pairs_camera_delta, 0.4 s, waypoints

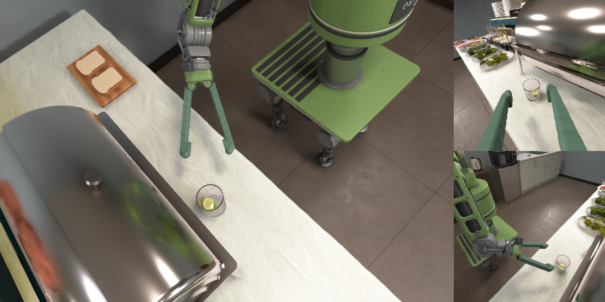R -54 -3 866, 11 99 12, -99 9 10, 102. Camera 927, -14 -44 -89

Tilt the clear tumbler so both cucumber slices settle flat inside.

done
